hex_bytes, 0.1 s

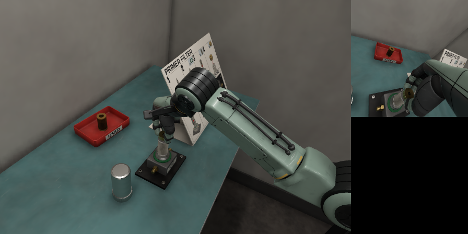R 7 489 522, 0 100 0, -32 0 95, 21, tips 13 36 147, 32 74 149, 8 77 150, -13 52 67. Camera 636, 5 63 78, 100 -9 0

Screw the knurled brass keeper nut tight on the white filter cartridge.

7F88038018067F794AF56800800800800800800800800800800800800
